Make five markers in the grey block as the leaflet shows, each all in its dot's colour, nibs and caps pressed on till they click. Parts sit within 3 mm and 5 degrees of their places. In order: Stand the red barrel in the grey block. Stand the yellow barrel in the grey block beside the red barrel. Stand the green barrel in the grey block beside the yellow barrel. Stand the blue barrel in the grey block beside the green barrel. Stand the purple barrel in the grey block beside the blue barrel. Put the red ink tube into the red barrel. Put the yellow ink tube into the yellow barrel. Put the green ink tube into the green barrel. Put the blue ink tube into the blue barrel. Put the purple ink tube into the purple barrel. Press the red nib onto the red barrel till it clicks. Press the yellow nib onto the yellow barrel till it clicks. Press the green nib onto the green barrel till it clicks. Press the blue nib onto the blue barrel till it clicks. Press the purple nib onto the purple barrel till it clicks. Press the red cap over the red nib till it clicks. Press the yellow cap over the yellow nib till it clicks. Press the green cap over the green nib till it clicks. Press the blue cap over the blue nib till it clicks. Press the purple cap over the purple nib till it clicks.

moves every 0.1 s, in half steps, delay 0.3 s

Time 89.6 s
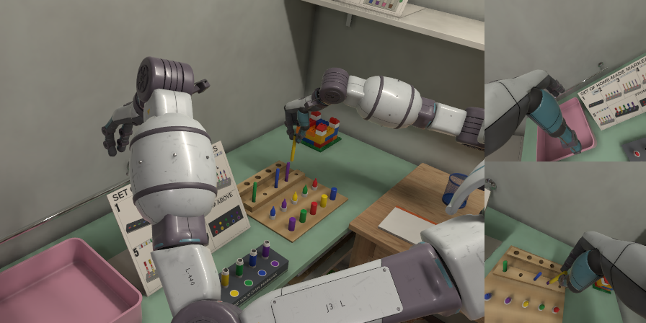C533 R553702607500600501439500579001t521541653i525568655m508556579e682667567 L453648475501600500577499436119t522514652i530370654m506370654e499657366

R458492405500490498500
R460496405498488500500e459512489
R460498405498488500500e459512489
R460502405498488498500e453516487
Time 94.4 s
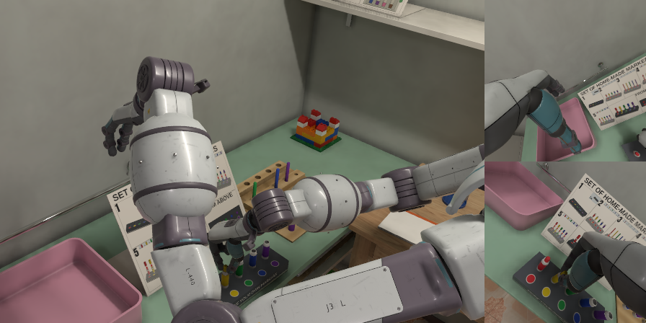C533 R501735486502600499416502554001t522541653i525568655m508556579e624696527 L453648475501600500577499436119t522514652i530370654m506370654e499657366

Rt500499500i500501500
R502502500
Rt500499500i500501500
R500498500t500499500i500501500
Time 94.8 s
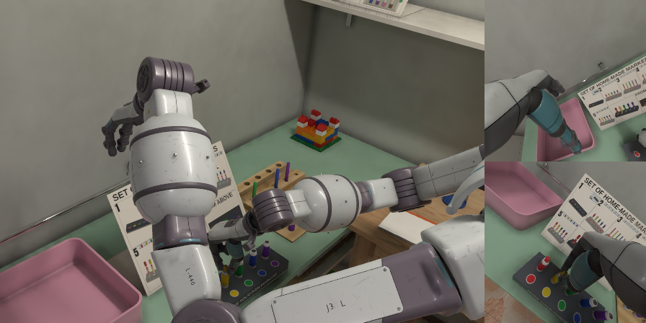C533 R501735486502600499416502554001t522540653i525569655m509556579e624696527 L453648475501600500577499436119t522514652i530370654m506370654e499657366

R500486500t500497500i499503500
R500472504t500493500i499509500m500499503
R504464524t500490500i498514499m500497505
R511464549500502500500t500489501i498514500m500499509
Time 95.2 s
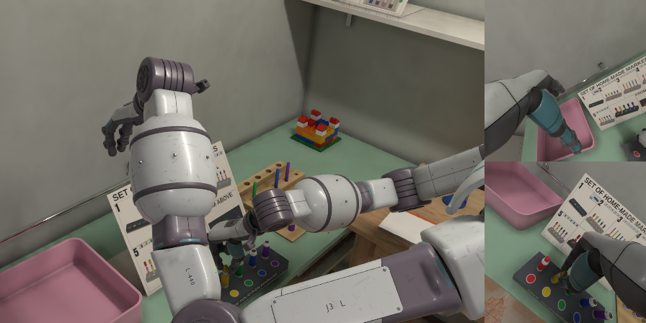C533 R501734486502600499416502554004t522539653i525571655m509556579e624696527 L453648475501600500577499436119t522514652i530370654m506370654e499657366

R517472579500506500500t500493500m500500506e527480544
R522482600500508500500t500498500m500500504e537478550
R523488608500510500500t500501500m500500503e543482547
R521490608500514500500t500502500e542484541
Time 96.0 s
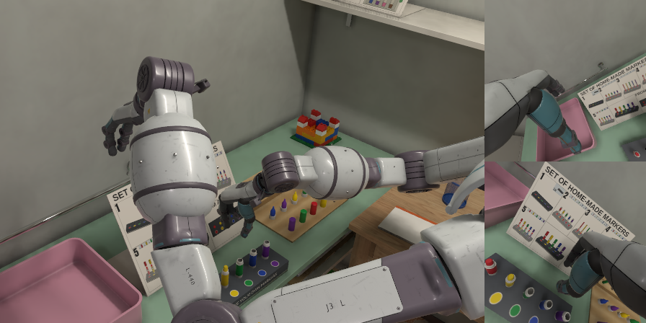C533 R507724517501600499422502562022t522528653i522588655m509553590e634690540 L453648475501600500577499436119t522514652i530370654m506370654e499657366

R521494608502518502500e532484526
R523494606502518500500e529484524
R523498606500516500500e529484524
R521498606500514500500e529482524
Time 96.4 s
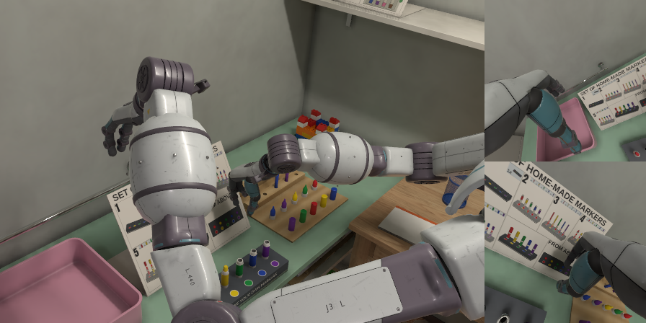C533 R512722540500600500431501573022t522528653i522588655m509554593e642687547 L453648475501600500577499436119t522514652i530370654m506370654e499657366

R523500608502510500500e527480524
R523504606502508500500e527482522
R522510598e525484520
R519516585
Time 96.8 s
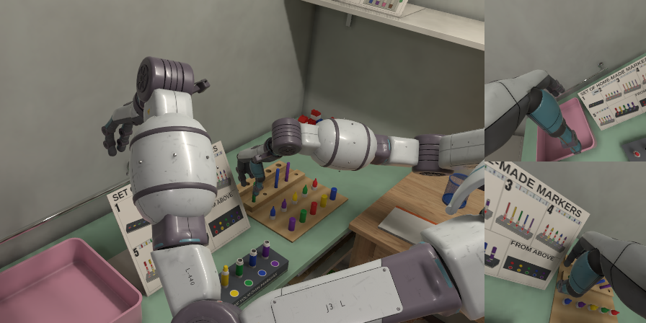C533 R517722563500600499440501580022t522528653i522588655m509554593e648683552 L453648475501600500577499436119t522514652i530370654m506370654e499657366

R511524555
R504528524
R502520506
hold
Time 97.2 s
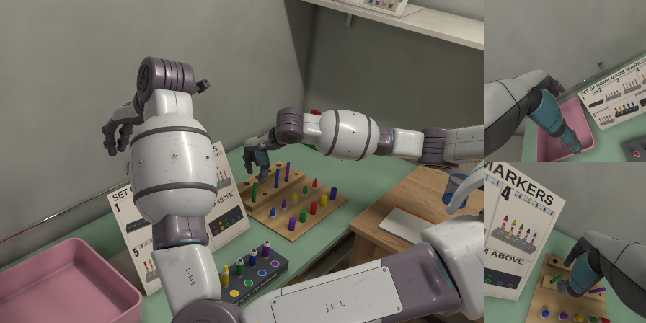C533 R522725584501600500442501582022t521528653i522588655m509554593e653679557 L453648475501600500577499436119t522514652i530370654m506370654e499657366

hold
hold
hold
hold
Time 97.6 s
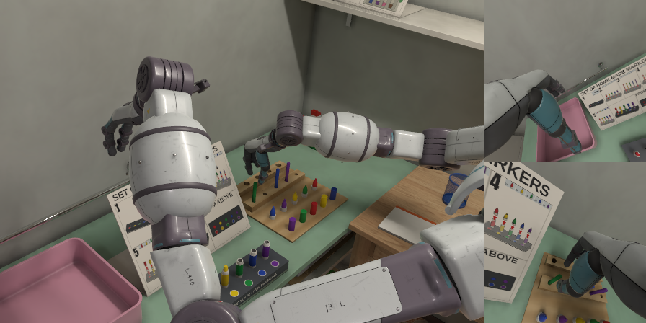C533 R522728585500600500442500582022t521528653i522588655m509554593e654680556 L453648475501600500577499436119t522514652i530370654m506370654e498657366

R500506498t500503500i501496500
R500514498t500505500i501494500
R502522498
R502526500t500504500i501494500
R500528500t500504500i501495500
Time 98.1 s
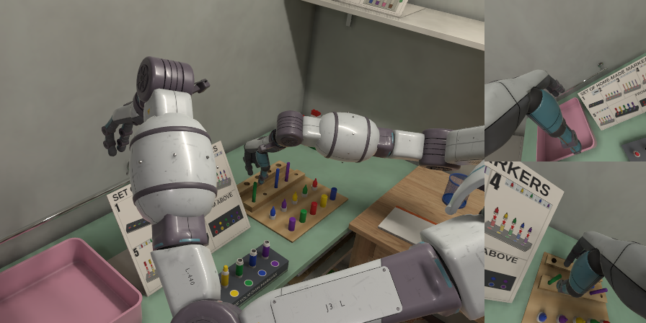C533 R522728585500600500442500582021t522529653i522587655m509554593e654680556 L453648475501600500577499436119t522514652i530370654m506370654e498657366

R500524500i500495500
R500514500t500504500i500495500
R500506500t500504500i500495500
Rt500504500i501495500
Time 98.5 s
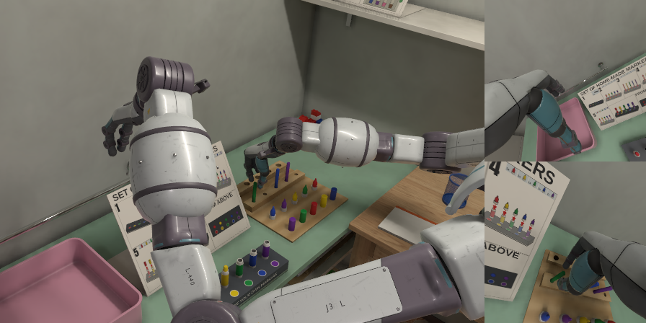C533 R522734585500600500442500582012t522535653i524579655m509554593e654682555 L453648475501600500577499436119t522514652i530370654m506370654e498657366

R500502498t500504500i501494500
Rt500504500i501495500
Rt499504500i500494500
Rt500502499i500497499m500500499
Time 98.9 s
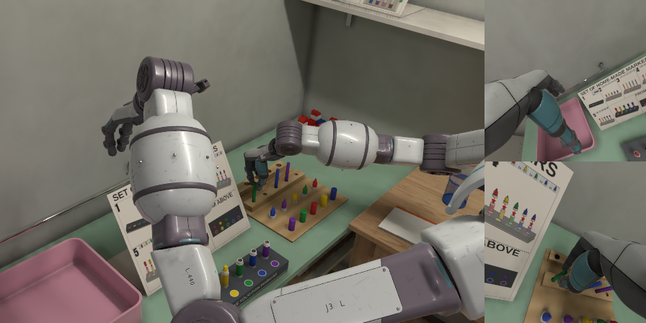C533 R523736585500600500442500582004t522539653i524573655m509554593e654683554 L453648475501600500577499436119t522514652i530370654m506370654e498657366

R500500500t500506498i501494497m500500497
R500494500t501510497i502491496m500499496
R500484502m500500496
R498474502m500500496
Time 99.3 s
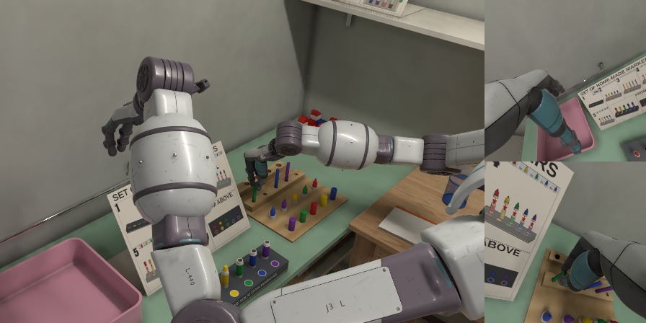C533 R522736585500600500442500582001t521541654i524570656m509554593e654683554 L453648475501600500577499436119t522514652i530370654m506370654e499657366

R500470500m500500496e501486510
R500472500m500500496e501486510
R500478502e502490506
R500490500m500500496
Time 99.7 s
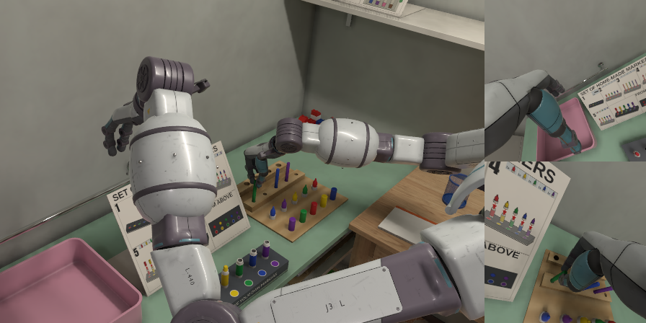C533 R522733585500600500442500582000t521542653i525569655m509554588e654682555 L453648475501600500577499436119t522514652i530370654m506370654e498657366

hold
Rm500500496
hold
R500496500m500501498
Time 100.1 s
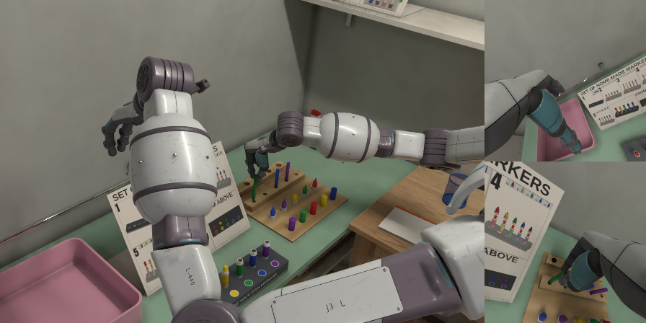C533 R522728585500600500442500582000t521542653i525569655m509554583e654680556 L453648475501600500577499436119t522514652i530370654m506370654e499657366

R500486494
R499474484
R494464462
R490458437500496500500
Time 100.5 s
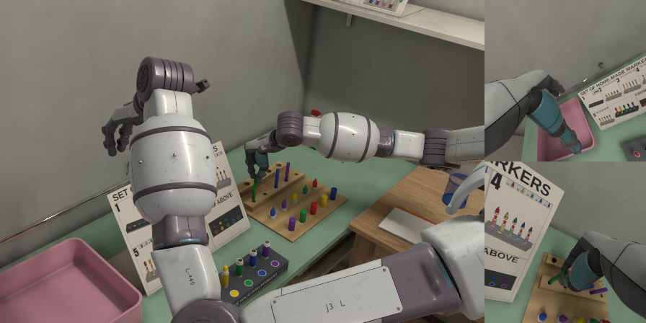C533 R522728585500600500442500582000t521542653i525569655m509554580e654680556 L453648475501600500577499436119t522514652i530370654m506370654e499657366

R487460417500492500500
R486466407500490498500t503509497m500501499e482500495
R486472401498486498500e480500495
R484476399498482498500e479504491
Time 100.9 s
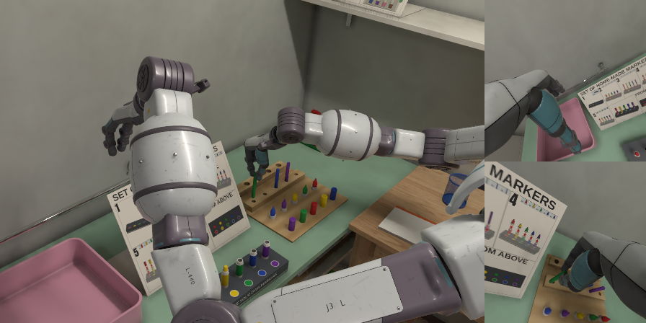C533 R521720577500600500441500581000t521542653i525569655m509555579e653680556 L453648475501600500577499436119t522514652i530370654m506370654e499657366

R486482397498480498500e477508489
R486482397498478498500e475506488
R486484397498478498500e471508484
R484484397498480498500e467508482
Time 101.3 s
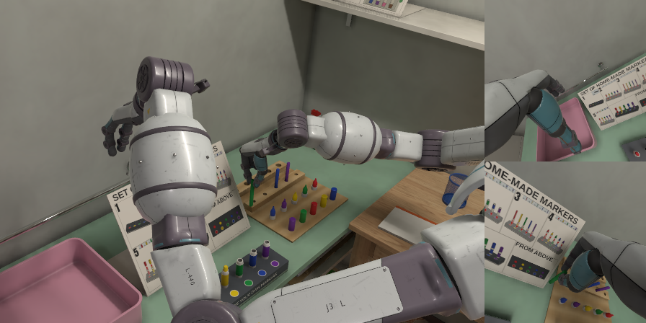C533 R518714555501600500433500574000t522542653i525569655m509556578e649681554 L453648475501600500577499436119t522514652i530370654m506370654e499657366

R484486397498482498500e463508480
R486486397500484498500e461508478
R486488397500486498500e458510473
R486490399498490498500e454512469
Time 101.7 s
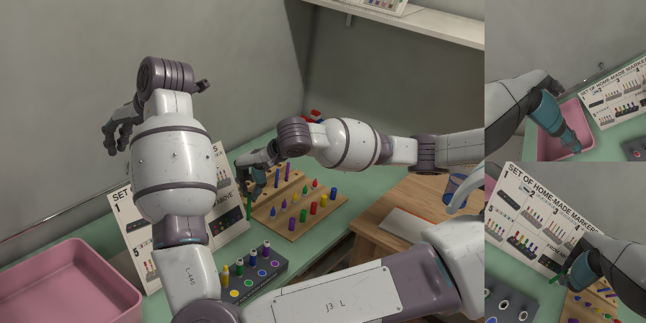C533 R515710533502600500422501563000t522542653i525569655m509556578e643682551 L453648475501600500577499436119t522514652i530370654m506370654e499657366

R486492405498494500500e454514467
R487496415e458514465
R492504439
R494508464
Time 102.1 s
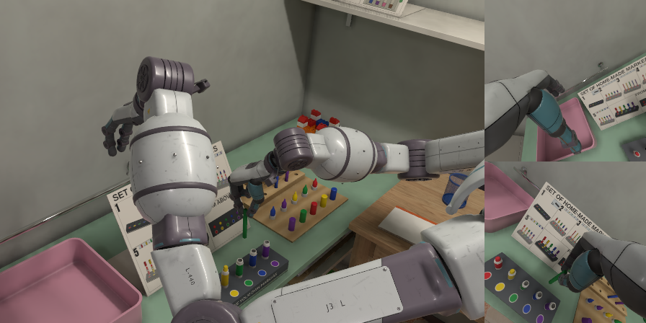C533 R512708510503600500416502555000t522542653i525569655m509556578e634684545 L453648475501600500577499436119t522514652i530370654m506370654e499657366

R499508486
hold
hold
R500500500
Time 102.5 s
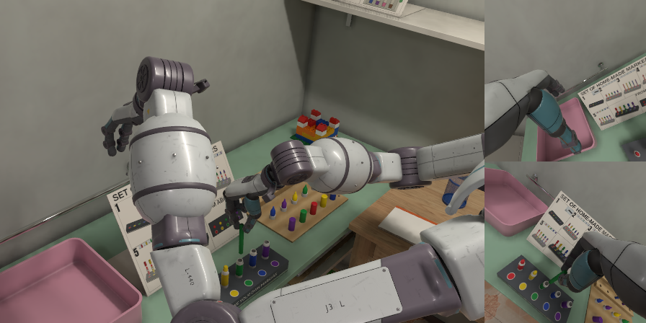C533 R510708496503600500416502554000t522542653i525569655m509556578e627687539 L453648475501600500577499436119t522514652i530370654m506370654e499657366

hold
R502508498500500502500
R504514498502500504500
R504518500502500504500
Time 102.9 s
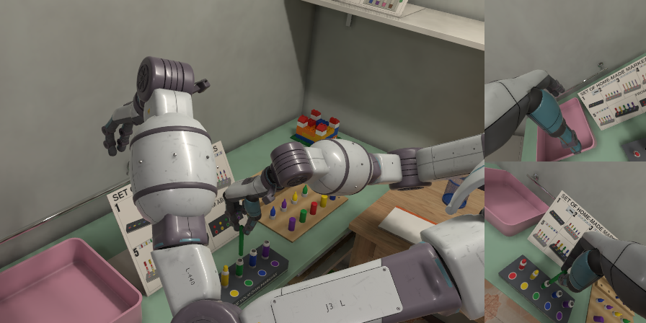C533 R510709496503600500416502554000t522542653i525569655m509556578e627687539 L453648475501600500577499436119t522514652i530370654m506370654e499657366

R502514500502500504500
R500510500
R500504500
hold
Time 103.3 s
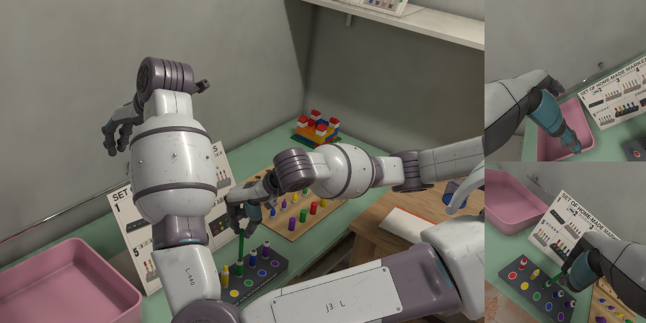C533 R511712496500600501416500554000t522542653i525569655m509556578e629689539 L453648475501600500577499436119t522514652i530370654m506370654e499657366

hold
R500504500
R500510500
R500516500
R500522502
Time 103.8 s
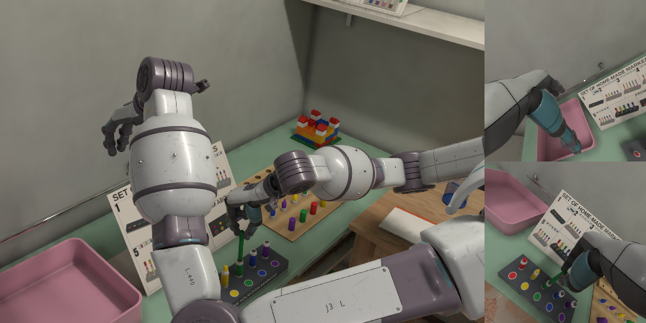C533 R511712496500600501416499554000t522542653i525569655m509556578e630689539 L453648475501600500577499436119t522514652i530370654m506370654e499657366

R500534500
R502546500e514510497
R502552500e514510497
R500552500
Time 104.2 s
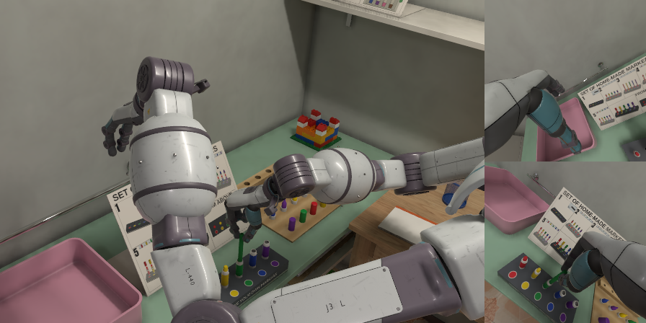C533 R511716496500600501416499554000t522542653i525569655m509556578e631691538 L453648475501600500577499436119t522514652i530370654m506370654e499657366

R500550500
R500546500
R500534500
R502524498
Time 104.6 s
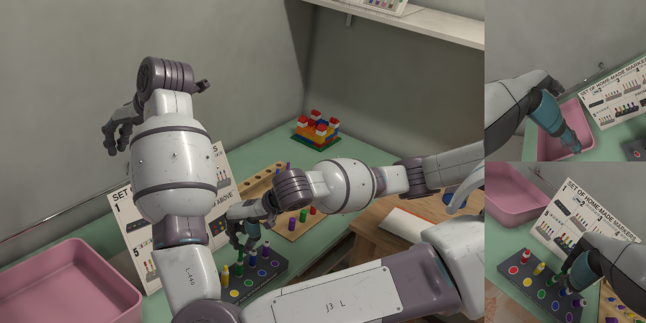C533 R511726496500600501416499554000t522542653i525569655m509556578e634693537 L453648475501600500577499436119t522514652i530370654m506370654e499657366

R500512498
R500504500
hold
hold
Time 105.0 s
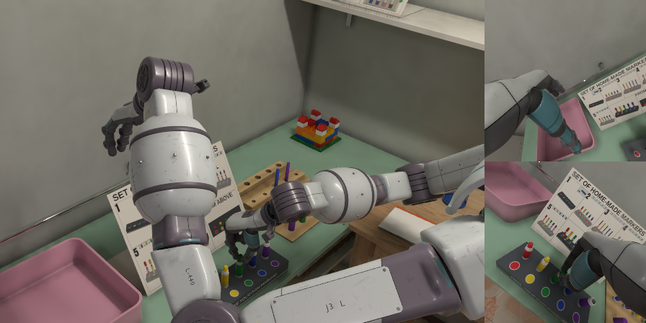C533 R511734496500600501416499554000t522542653i525569655m509556578e636696535 L453648475501600500577499436119t522514652i530370654m506370654e499657366

R500502500t501506499i501493498
Rt500502499i500498499
Rt500499500i500501500
hold
Rt500499500i500501500
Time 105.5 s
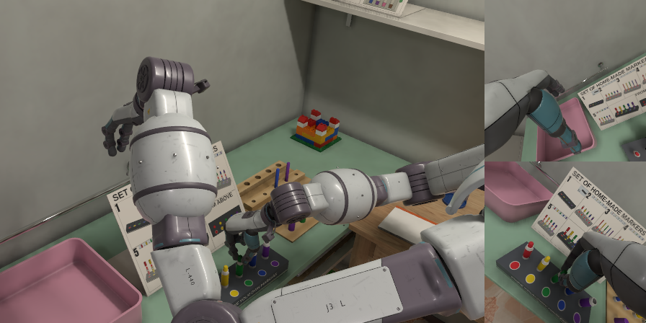C533 R511735496499600501416499554000t522542653i525570655m509556578e636696535 L453648475501600500577499436119t522514652i530370654m506370654e499657366

R500498500t500499500
R500486500t501497500i500503500
R500474502t500493500i499509499m500498503e493488512
R505466518t499490501i498513500m500499505
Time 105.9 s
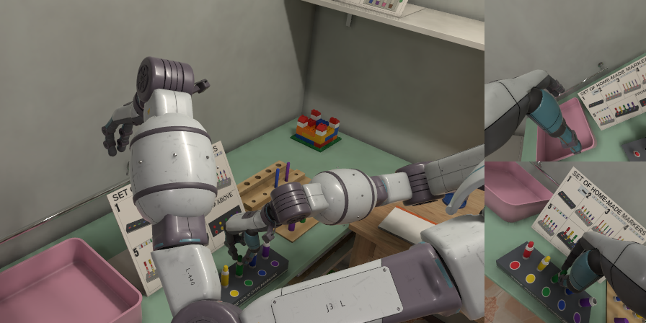C533 R511735496499600501416499554003t522541653i525572655m509556578e636696535 L453648475501600500577499436119t522514652i530370654m506370654e499657366

R511466541t499489501i498513500m500499510
R518474567500502500500m500499509
R525484588500506500500t500497500i499503500m500500504
R528494598500508500500t500501500m500500503e548478541
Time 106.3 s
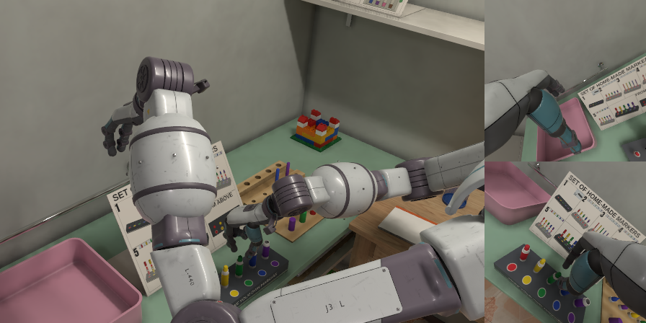C533 R512729498499600501416499554015t522533653i523582655m509555582e636694537 L453648475501600500577499436119t522514652i530370654m506370654e498657366

R528494600500510500500t500501500m500500503e548474541
R528494600500512500500m500500503e546478535
R526496596500514500500m500501503e542482529
R528498596500514500500e540482527
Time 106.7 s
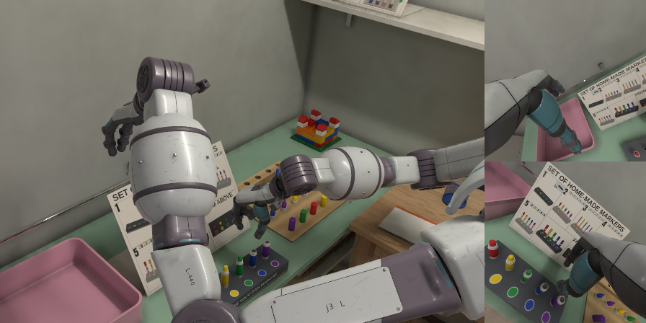C533 R517726518499600501418499558022t522528653i522587655m509554590e644690545 L453648475501600500577499436119t522514652i530370654m506370654e499657366

R528494598500516500500e539480524
R528498598500516500500
R526498598500516500500
R528498598500516498500
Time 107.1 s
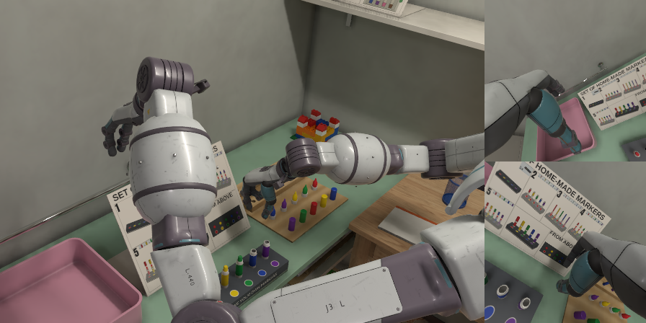C533 R523725539499600501425499566022t522529653i522587655m509555593e654686552 L453648475501600500577499436119t522514652i530370654m506370654e499657366

R528498598500514500500e529478522
R526498598500514500500e529476522
R528498600500514500500
R528498596500510500500
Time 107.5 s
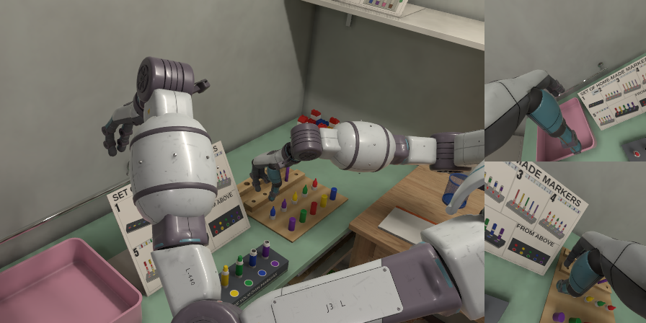C533 R529724560500600500433500574022t522529653i522587655m509555593e662682556 L453648475501600500577499436119t522514652i530370654m506370654e499657366

R528502596500508500500
R528502596500506500500
R528502598502504500500e521476515
R524504590e517476515
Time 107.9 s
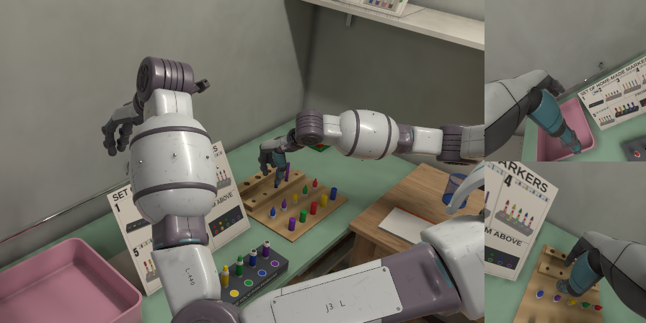C533 R535724582500600500440500580022t522529653i522587655m509555593e668677560 L453648475501600500577499436119t522514652i530370654m506370654e499657366

R521508577e513484511
R515516549
R507520522
R502514506
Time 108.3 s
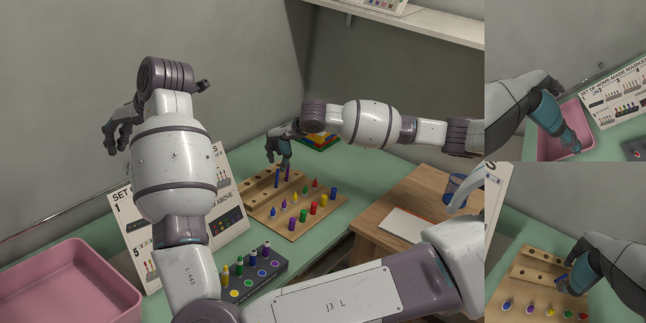C533 R541724602500600500442500581022t522529653i522587655m509555593e672673563 L453648475501600500577499436119t522514652i530370654m506370654e499657366

hold
hold
hold
hold
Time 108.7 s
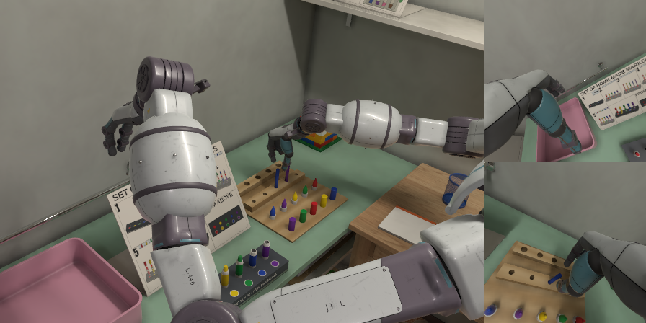C533 R543728607500600500442500581022t522529653i522587655m509555593e673673563 L453648475501600500577499436119t522514652i530370654m506370654e499657366

R500506500t500504500i501496500
R500514502500502500500t500506500i501495500
R500522502t500506500i501495500
R498526500t500505500i500495500
R500526500t500504500i500495500
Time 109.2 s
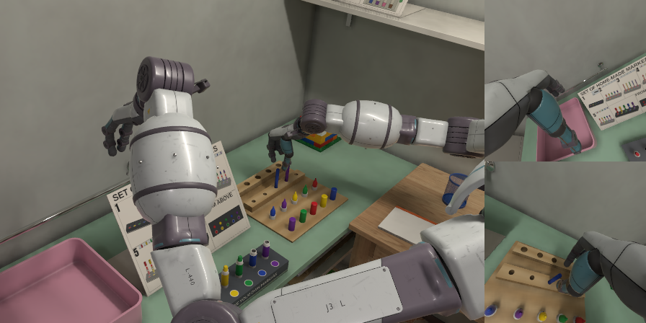C533 R543728607500600500442500581021t522529653i522587655m509555593e673673563 L453648475501600500577499436119t522514652i530370654m506370654e499657366

R500524500t499505500i500495500
R500516500t500505500i501495500
R500508500t500505500i501495500
Rt500505500i501495500
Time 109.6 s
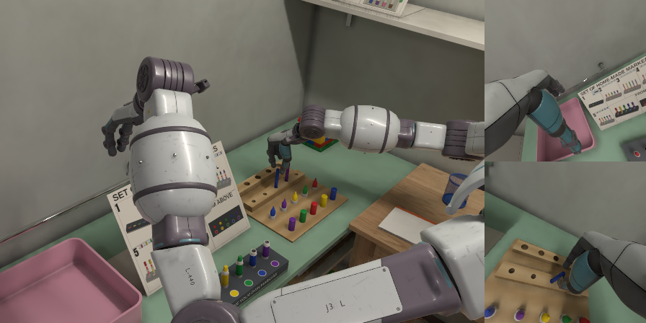C533 R542733607500600500443500582011t522536654i523580655m509555593e672675562 L453648475501600500577499436119t522514652i530370654m506370654e499657366

Rt500505500i500495500
Rt500505500i500495500
Rt500503499i500498499m500500499
R500502500t500506498i501495498m500500497
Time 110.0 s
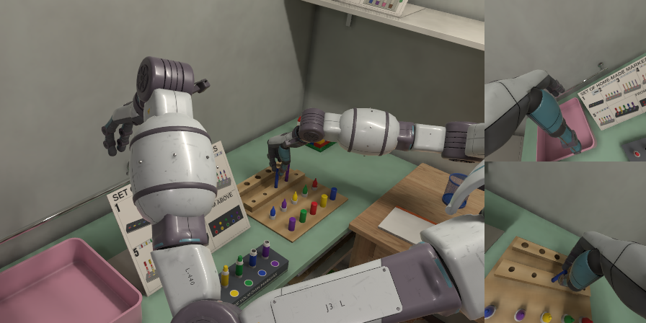C533 R542736607500600500443500582002t522542654i524574655m509555593e672676561 L453648475501600500577499436119t522514652i530370654m506370654e499657366

R500500500t501509497i502491497m500499496
R500492500t501509497m500500496
R500484500t501509497i501490497m500500496
R500476500i501490497m500500496
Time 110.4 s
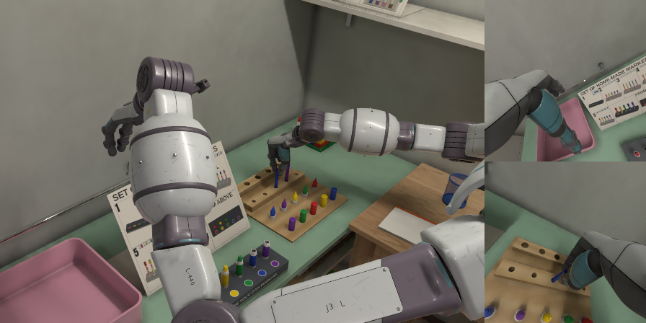C533 R542736607500600500443500582000t521544654i524573655m509555592e672676561 L453648475501600500577499436119t522514652i530370654m506370654e499657366

R500470500m500500496
R500472500m500500496
R500480500
R500490500m500500496
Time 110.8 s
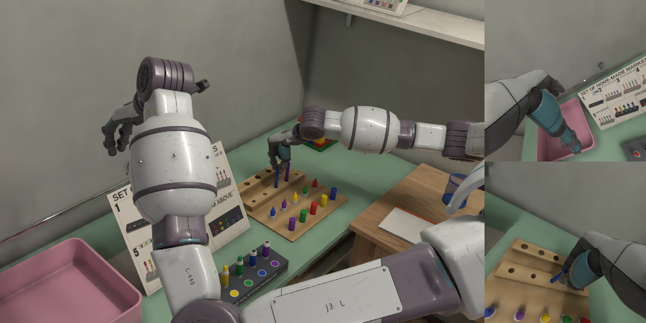C533 R542733607500600500443500582000t521545653i524572655m509555587e672675562 L453648475501600500577499436119t522514652i530370654m506370654e499657366

hold
hold
R497492486m500501498e500494504
R494484470
